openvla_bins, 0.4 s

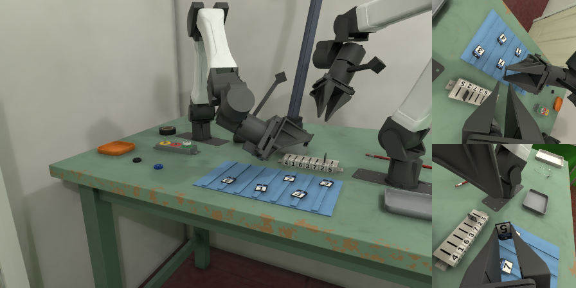R 202 -17 690, 88 48 2, 4 -4 -100, 23. L 246 -66 691, -49 87 -7, -87 -50 -4, 16. Camera 298, -2 -95 -30

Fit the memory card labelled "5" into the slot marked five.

128 128 128 128 128 128 67 115 145 127 134 124 133 54
